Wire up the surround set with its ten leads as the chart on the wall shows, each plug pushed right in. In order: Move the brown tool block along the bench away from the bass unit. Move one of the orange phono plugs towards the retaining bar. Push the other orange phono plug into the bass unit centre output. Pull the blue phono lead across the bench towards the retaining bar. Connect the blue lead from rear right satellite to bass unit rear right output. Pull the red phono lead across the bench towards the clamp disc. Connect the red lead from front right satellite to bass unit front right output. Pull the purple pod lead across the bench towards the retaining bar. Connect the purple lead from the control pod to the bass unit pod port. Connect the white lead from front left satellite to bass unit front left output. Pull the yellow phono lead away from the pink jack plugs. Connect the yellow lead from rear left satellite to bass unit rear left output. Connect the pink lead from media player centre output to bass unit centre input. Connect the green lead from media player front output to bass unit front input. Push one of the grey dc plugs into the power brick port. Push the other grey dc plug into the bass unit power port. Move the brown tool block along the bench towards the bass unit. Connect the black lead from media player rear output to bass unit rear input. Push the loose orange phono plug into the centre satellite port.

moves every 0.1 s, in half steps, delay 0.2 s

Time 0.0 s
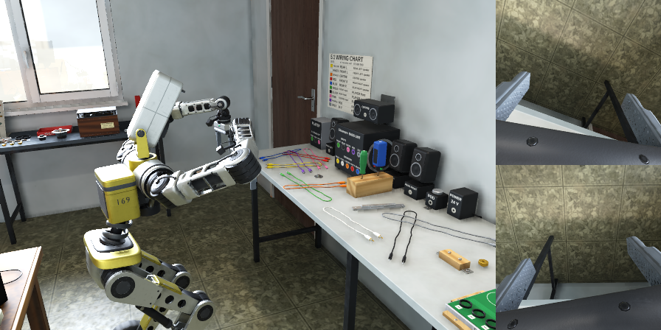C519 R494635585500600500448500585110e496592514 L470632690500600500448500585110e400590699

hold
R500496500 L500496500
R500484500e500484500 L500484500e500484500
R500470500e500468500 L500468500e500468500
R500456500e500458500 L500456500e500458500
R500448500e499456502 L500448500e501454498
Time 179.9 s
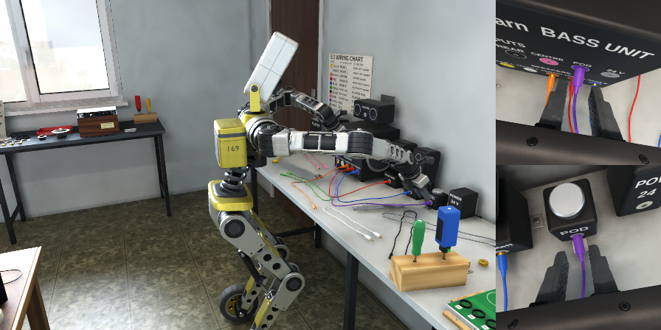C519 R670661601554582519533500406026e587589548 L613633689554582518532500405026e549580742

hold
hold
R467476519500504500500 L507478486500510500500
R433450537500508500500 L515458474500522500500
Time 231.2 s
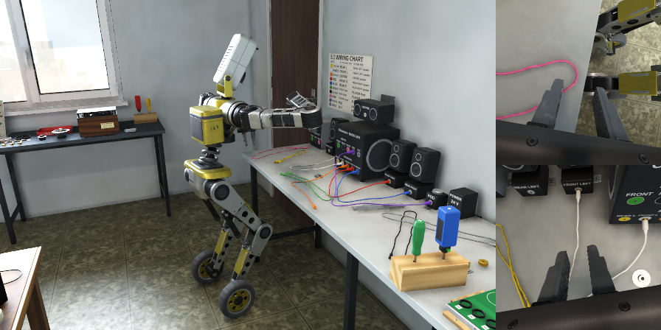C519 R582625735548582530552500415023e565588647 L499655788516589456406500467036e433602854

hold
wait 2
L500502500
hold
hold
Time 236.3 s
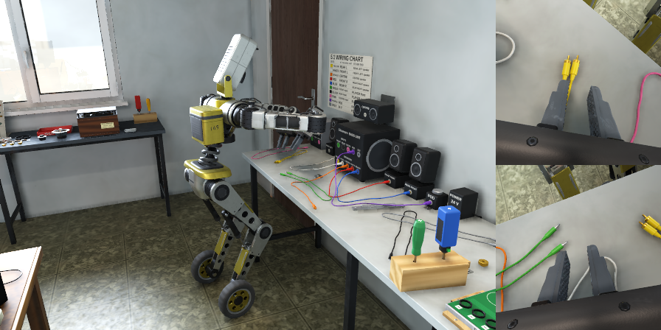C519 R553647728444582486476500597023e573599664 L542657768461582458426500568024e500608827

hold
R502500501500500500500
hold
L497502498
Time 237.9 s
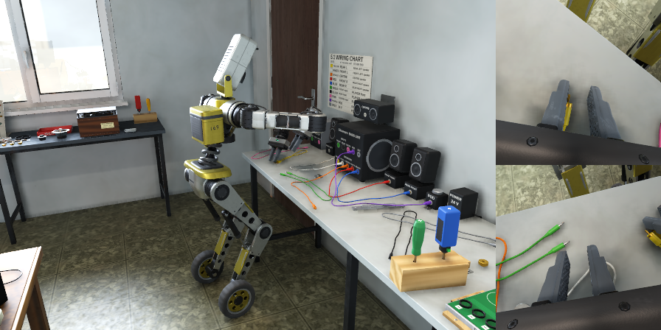C519 R552648728446582481467500594023e573599667 L528672756460582459428500570024e498616826

L514500487
hold
L504500512
L506500523
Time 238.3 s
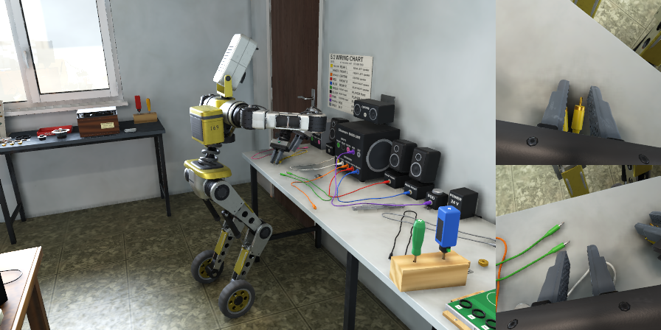C519 R552648727446582481467500594023e573599667 L531674753460582459428500570023e500617823

L509500526
L514500522
L516500516
L514500512
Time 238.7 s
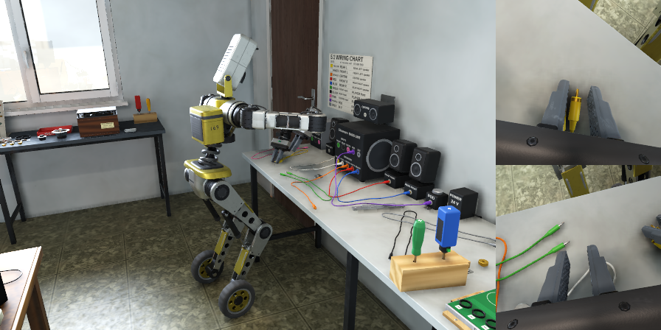C519 R552648728446582481467500594023e573599667 L532674757460582459428500570024e499617825

L508502506
L504502501
hold
hold
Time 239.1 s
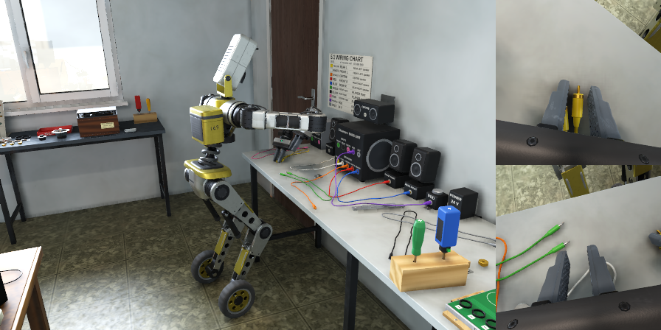C519 R552648728446582481467500594023e573599667 L535674759460582459428500570023e500616824

L500502500500500500477
hold
hold
hold
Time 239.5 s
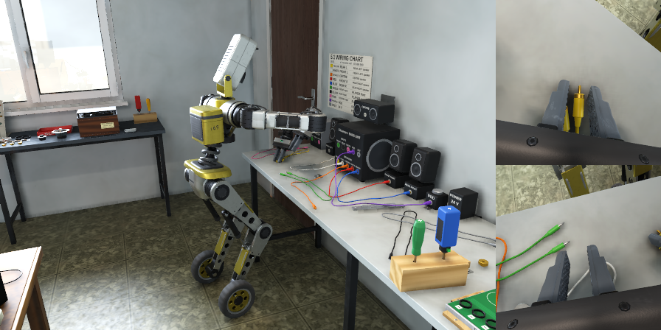C519 R552648728446582481467500594023e573599667 L535674759460582459428500570018e500616824

hold
hold
hold
hold
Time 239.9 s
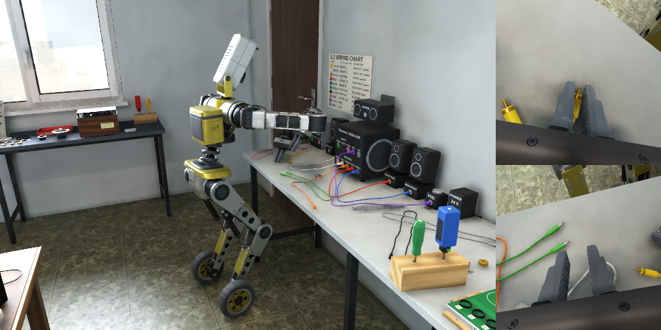C519 R552648728446582481467500594023e573599667 L535674759460582459428500570011e500616824

hold
L502472508
R499500504500498500500 L504444519500496500500
R496506534500484500500 L497436539500490500500
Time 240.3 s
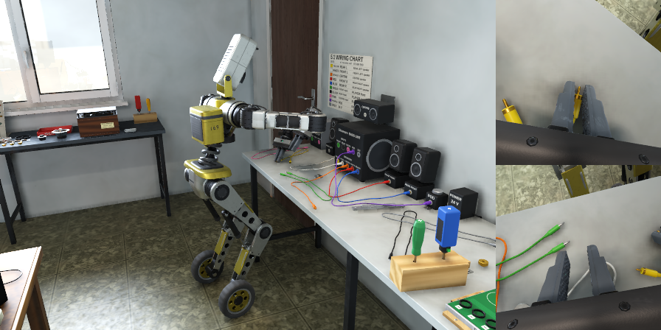C519 R552648728446582481467500594023e573599667 L535674759460582459428500570011e500616824

R496516565500470500500 L485448560500484500500
R493520580500464500500 L479458576500478500500
R492520582500464500500 L476462581499476502500
R493520580501464498500e492492614 L473464581499476502500e428474557
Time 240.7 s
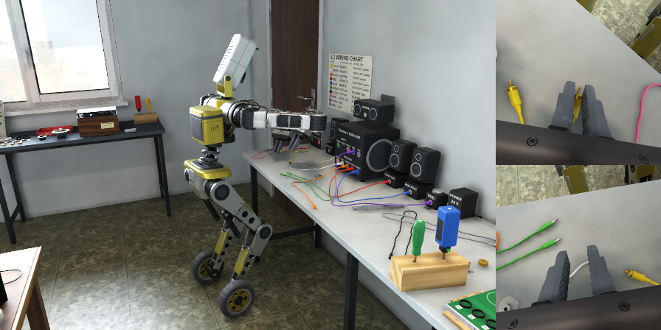C519 R552649735448582475456500590023e575600677 L534662768464582456423500564011e495610832

R493520580501464498500e483478612 L473468584500476500500
R493518580500464500500e472474614 L473468584500476500500
R494518579500464500500e462488610 L473468581500476500500
R496516573503468499500e459500598 L478472570500478500500
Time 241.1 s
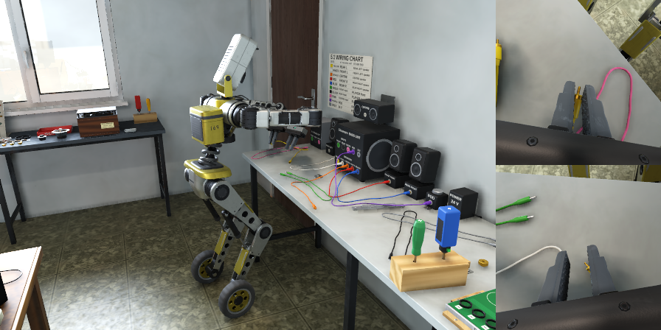C519 R551654753457582461433500574023e574599702 L529654786472582450413500549011e479605845

R496514563503474499500 L484478555501484503500
R497508537501484498500 L491486530502492501500
L496496509500498500500
hold
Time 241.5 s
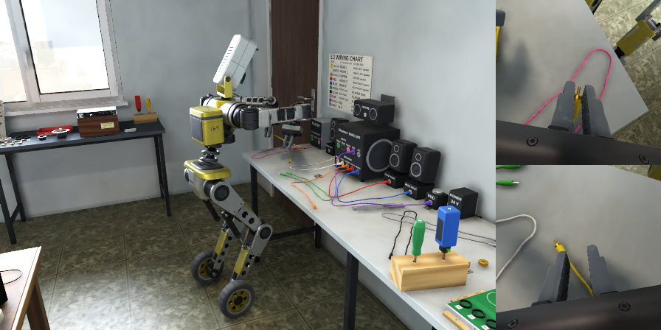C519 R549657768468582453417500556023e565598724 L524648801481582446406500534011e465602851

hold
hold
hold
hold
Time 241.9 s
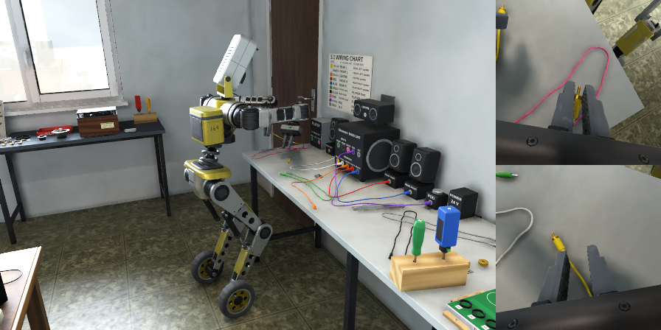C519 R549658770469582452416500554023e564598726 L523647802481582446406500533011e464602851

R507500500500486500500
R514500500500470500500
R514500500500466500500e487488518
R516500499500466500500e489480516
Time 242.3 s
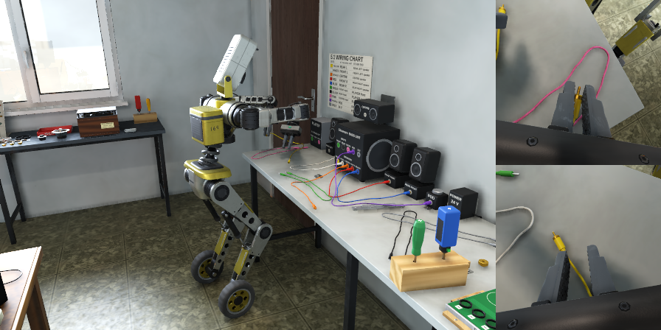C519 R550658770471582451414500551023e563598726 L523647802481582446406500533011e464602851

R517500500500466500500e489480516
R516500499500468500500
R510500500500480500500
hold
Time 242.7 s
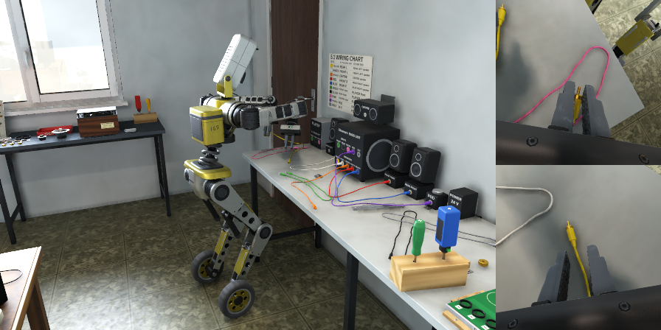C519 R553658770485582445404500527023e561595730 L523647802481582446406500533011e464602851

hold
hold
R496518478500502500500
R491536457500504500500
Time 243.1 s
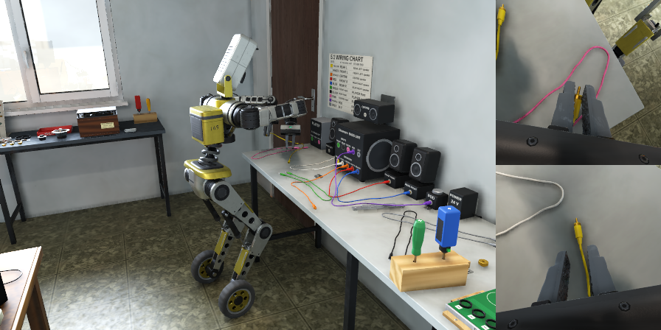C519 R555658770490582444402500518023e560594731 L523647802481582446406500533011e464602851

R493544451500506500500
R492542458
R493542471500502500500
R497538483
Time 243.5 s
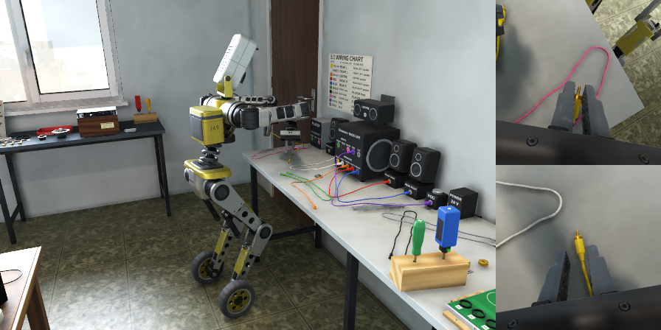C519 R553665761488582444402500521023e564597725 L523647802481582446406500533011e464602851

R498530492
R499520497
R500512500
R500506500
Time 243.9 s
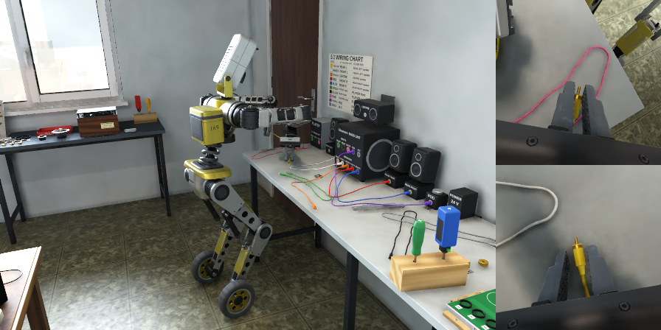C519 R552673758488582444402500521023e566601722 L523647802481582446406500533011e464602851

hold
R500502500500500500477
hold
hold
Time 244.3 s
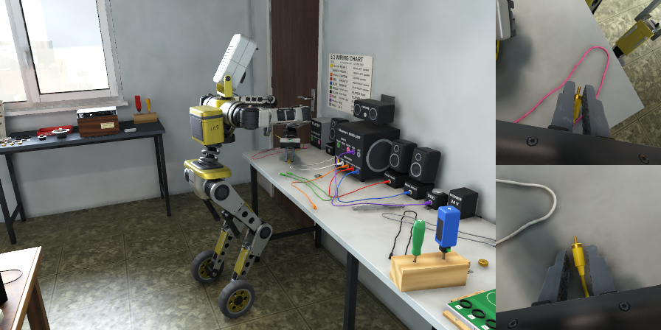C519 R552674758488582444402500521020e566602722 L523647802481582446406500533011e464602851

hold
R502496501500502500500 L502496501500498500500
R503468507500506500500 L507480500500490500500
R503436509500510500500 L511462498500484500500
R504424505500520500500 L512454496500480500500
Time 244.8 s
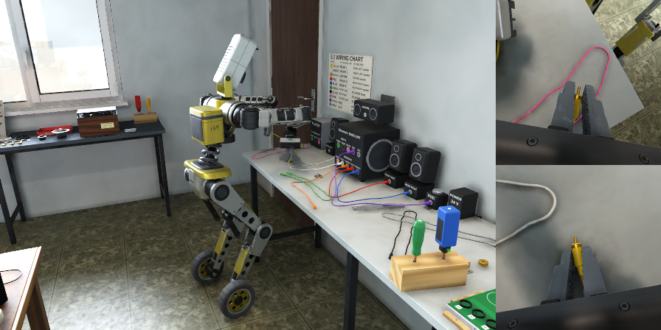C519 R552673758487582444403500522011e566602722 L524646802482582446405500532011e464602851

R507428500500532500500 L513454495500480500500
R508440498500536500500 L515454496500480500500
R505448496500536500500 L514454497500480500500
R505452493499538502500e512474472 L514454497500480500500
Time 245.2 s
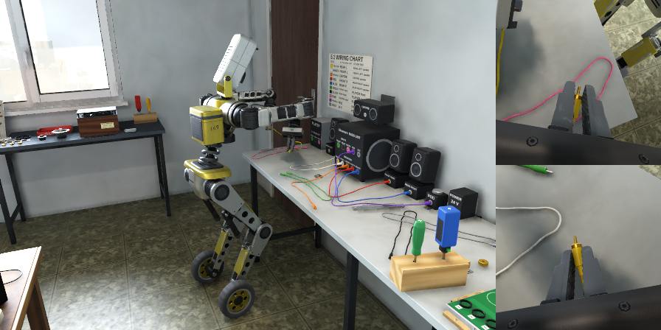C519 R554657759478582448408500540011e568595719 L527637802490582444402500518011e463598852

R506452495499538502500 L515456496500480500500
R508454496500538500500 L517458497500482500500
R506454495500536500500 L517460497500482500500
R506454495500536500500 L519462494500480500500
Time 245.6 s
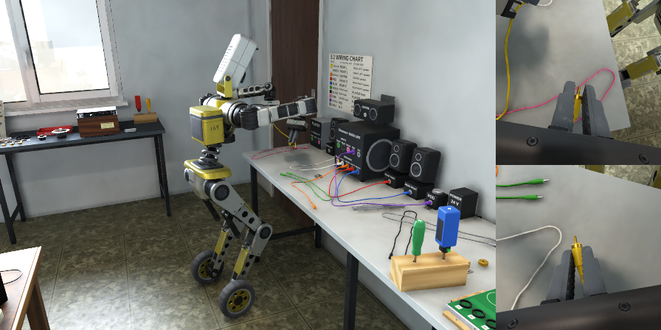C519 R555646758463582456423500564011e570589712 L530627801499582443400500502011e462594852

R506452495500536500500 L521464495500480500500e501474498
R506452495500538500500 L523466494500480500500e501476498
R506452495500538500500 L525468493498480499500
R506454495500536500500 L526472494500480500500
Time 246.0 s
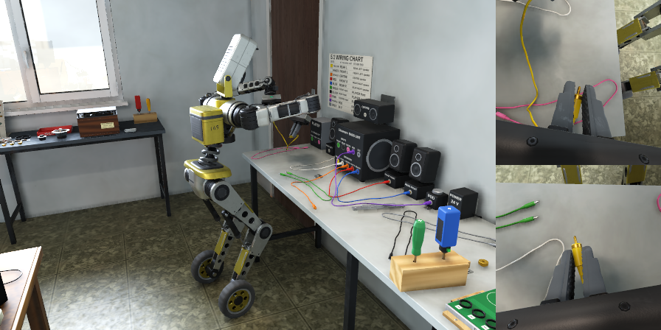C519 R556636757453582468444500583011e573585704 L534618800507582443401500488011e463590852

R506456495500536500500 L529474493500480500500
R507458493500538500500 L530478492500480500500
R508458491499538502500e499478456 L531480490500480500500
R512462489499536502500e498478454 L534482490501480498500
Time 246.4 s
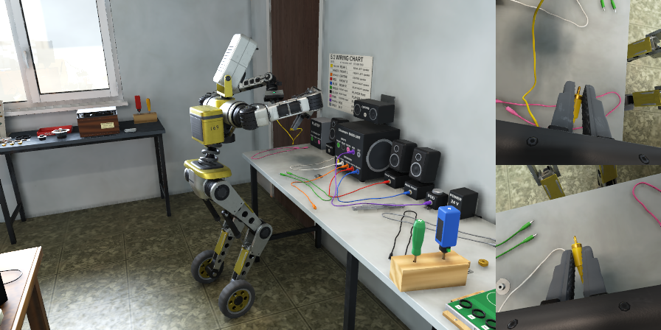C519 R558626756446582483470500595011e574580696 L540612798516582445404500472011e465586851

R514464487500536500500 L536486491501480498500
R513468485500536500500 L537488489500480500500
R514470483500536500500 L540490489500480500500
R517472483500536500500 L542494488500480500500
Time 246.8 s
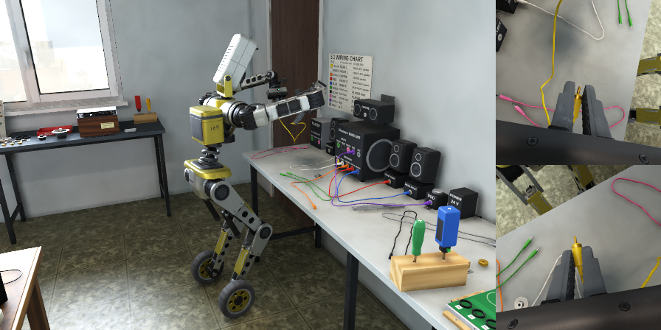C519 R560618753443582498498500600011e573576686 L548609796524582448409500458011e469583849

R518474481500536500500 L542496488500480500500
R520478478500538500500 L542498488500480500500
R522482476500538500500 L544498486501482498500
R523484474500536500500 L545500488501482498500
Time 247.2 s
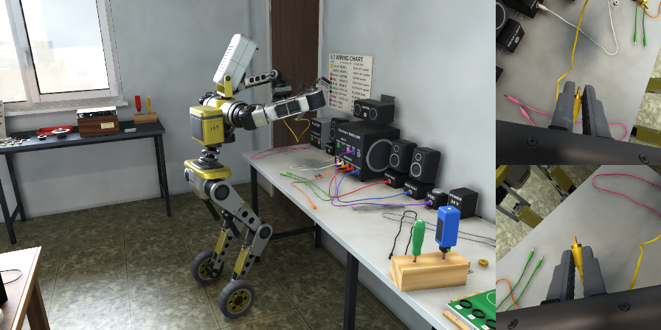C519 R564612749445582514525500597011e572574674 L557607793531582452417500445011e475581847

R525488471500536500500e483496447 L545504488498480499500
R526492469500536500500 L542504488498480499500
R525494471500534500500 L538504490500480500500
R517496483500522500500 L525502493
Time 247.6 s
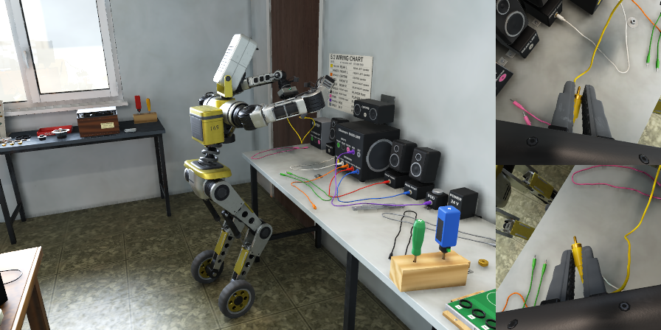C519 R569609743451582529552500586011e569574662 L567608791538582457425500433011e481579843

hold
R500500500
R500500500 L499500502
hold
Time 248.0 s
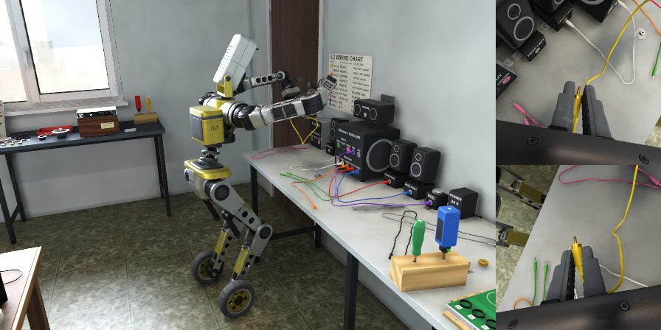C519 R572608740455582536562500578011e567575656 L571608789541582460430500428011e484578840

R506500495500508500500 L507504497500496500500
R518500481500522500500 L521508495500488500500
R527502468500532500500 L533512491500482500500
R530506464500536500500 L536516491500480500500
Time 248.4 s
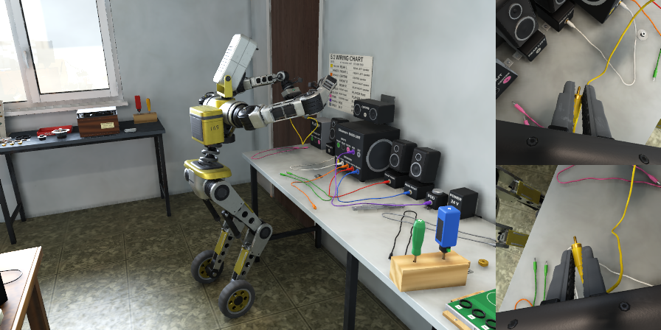C519 R573608739457582537566500575011e567575655 L572609789542582461432500427011e484578840

R529508469500538500500 L535518492501480498500
R527510472500538500500 L532522493500480500500
R525514474500536500500 L529524493500480500500
R524518475498536499500 L526526494500480500500e516492484
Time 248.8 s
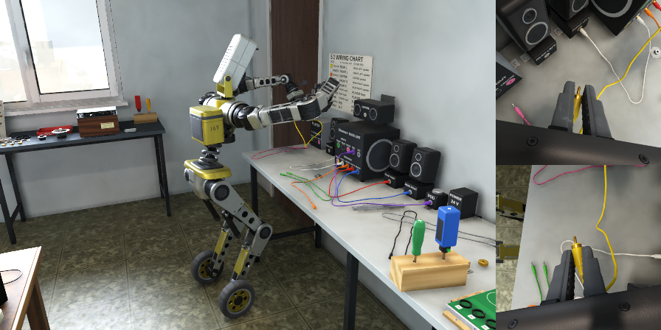C519 R579609732469582548584500554011e562579645 L580612787547582468444500417011e489578837

R522520479498536499500 L525528495500480500500
R521522480500538500500 L524532497500480500500
R521526483500538500500 L521536498500480500500
R520528485500536500500 L519538496501480498500
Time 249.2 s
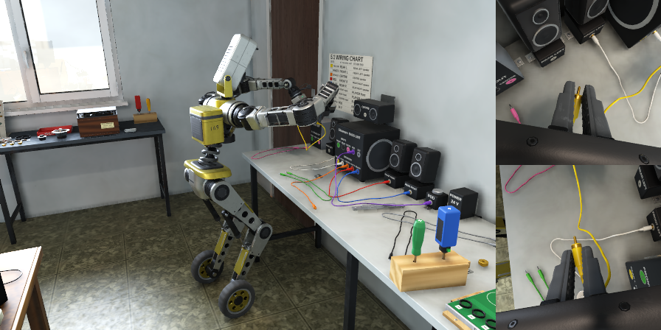C519 R585613726483582554596500529011e557583637 L586618786552582475457500410011e493577833

R517532485500536500500 L517540497500480500500
R516534487500538500500 L516542499500480500500
R517536490501538498500 L516542499500480500500
R515538493501536498500 L514544500500482500500
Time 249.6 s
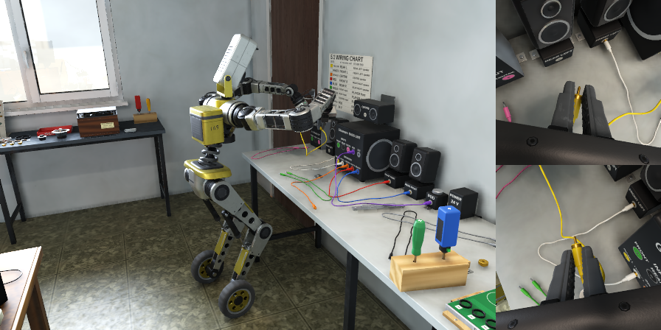C519 R589620723499582557600501501011e553587632 L590627785555582483472500404011e496578830

R513542495500536500500 L514546500500482500500
R513544495499538502500 L514546500500480500500
R512544496500538500500 L514546500502480501500
R512546496500536500500 L514546500502480501500
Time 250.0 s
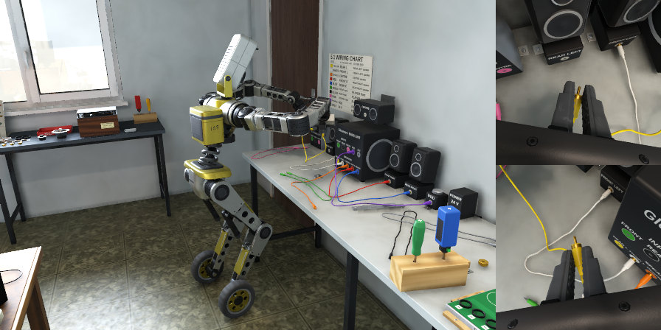C519 R592629722516582555596500473011e549590628 L593637785557582491486500401011e500581827

R512546496500536500500 L514544500500480500500
R512546496500538500500 L513546499500480500500
R511546498500538500500e511496512 L513546499501480498500
R511546498500538500500e516490516 L514544500501480498500
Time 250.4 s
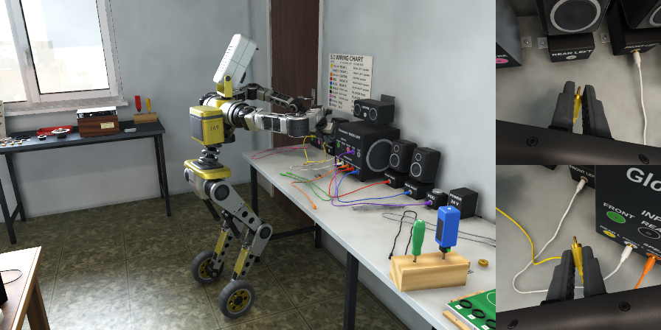C519 R595639721530582549585500447011e549592628 L596647785557582501501500400011e504585822

R512544496500538500500 L514544500500480500500
R512546496500538500500 L514546500500480500500
R512548496500538500500 L513544499500482500500
R512546496500538500500 L512540501500484500500
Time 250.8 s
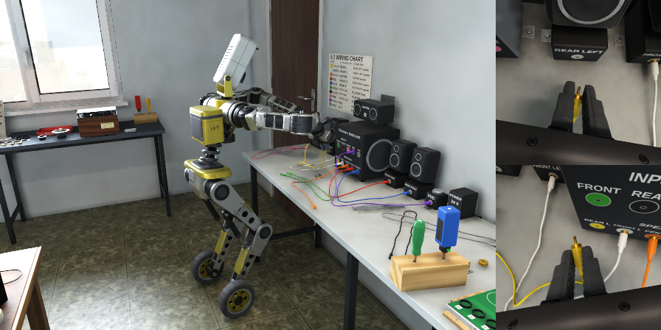C519 R597649720543582538566500425011e552591631 L599657785556582510517500401011e509590816

R512544496500538500500 L512538501500484500500
R512546496500538500500 L510536500500484500500
R509538497500530500500 L508528498500488500500
R506518499500516500500
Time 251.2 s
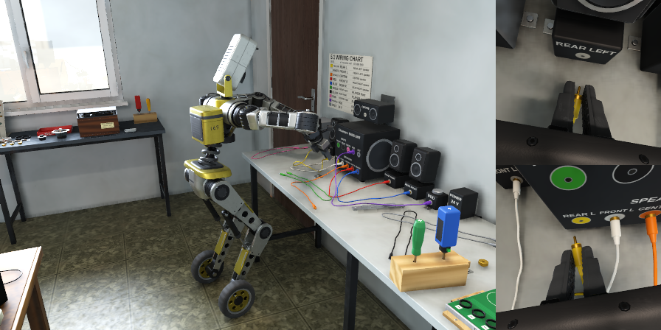C519 R600659720552582525543500410011e559591638 L602666785554582517529500404011e512596810

L500502500
hold
hold
L508514503
L509526504
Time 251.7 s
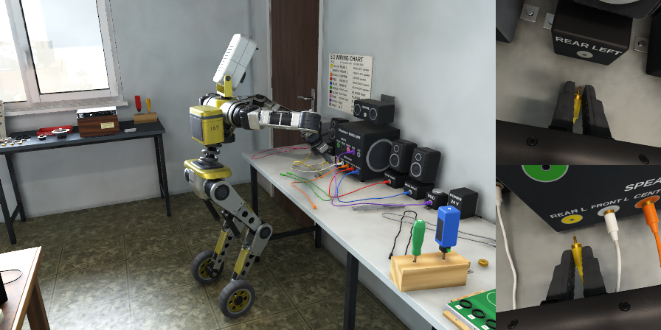C519 R601663719554582519533500406011e562592642 L603669785554582519533500406011e513599806

L492526497
L476516493500498500510
L496508499
L519502508500500500500
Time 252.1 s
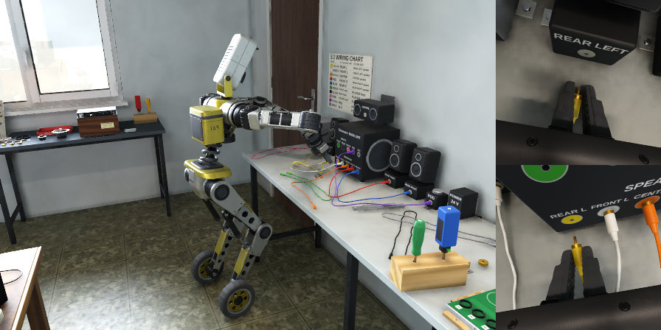C519 R601663719554582519533500406011e562592642 L603673785554582519533500405011e513602805

L504500501e503494495
L480500494
L477500491
hold
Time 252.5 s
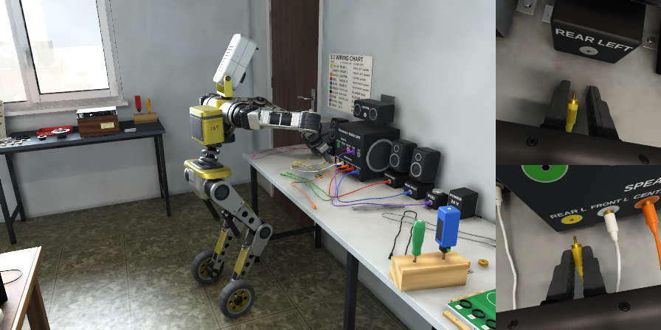C519 R601663719554582519533500406011e562592642 L603674785554582519533500406021e514602805

hold
hold
hold
L489500495
L480502494500500500479
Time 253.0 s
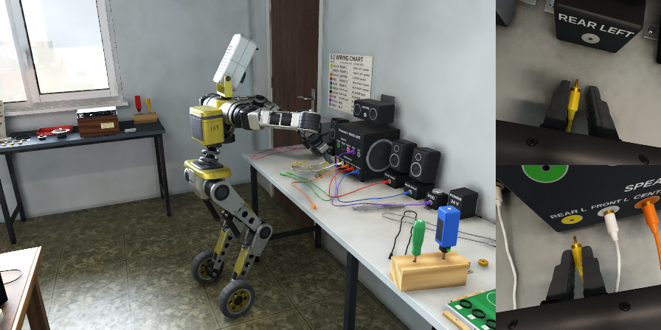C519 R601663719554582519533500406011e562592642 L600674784554582519533500406021e513600807

L485502497
hold
hold
L503498499
